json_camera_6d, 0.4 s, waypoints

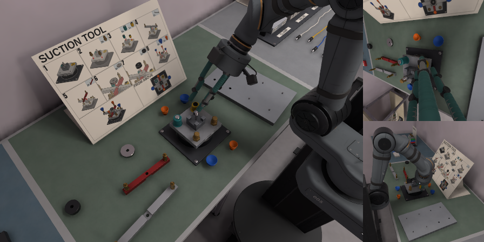R 57 -60 766, -48 70 53, -6 -62 78, 41. Camera 675, 0 -58 -82
{"arm": {"position": [0.057, -0.060, 0.766], "rotation": [-0.876, -0.345, -0.339, -0.056, -0.623, 0.780], "gripper": 0.041}}

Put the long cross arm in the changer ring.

{"arm": {"position": [0.050, -0.073, 0.704], "rotation": [-0.878, -0.194, -0.437, -0.198, -0.685, 0.701], "gripper": 0.052}}
